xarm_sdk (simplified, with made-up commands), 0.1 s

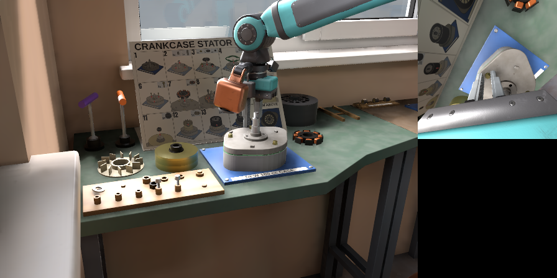R 637 -240 79, 0 0 -100, -94 33 0, 17. Base. Camera 611 690 396, 14 -92 -36, -99 -14 -1
arm.set_servo_cartesian([637.5, -240.1, 79.3, -179.9, -0.1, -109.5])
arm.set_gripper_position(129)
base.move(0.0, 0.0, 0.0)

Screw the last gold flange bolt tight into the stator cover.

arm.set_servo_cartesian([637.5, -240.5, 79.1, -180.0, 0.0, -83.1])
arm.set_gripper_position(125)
base.move(-0.1, 0.0, 0.0)
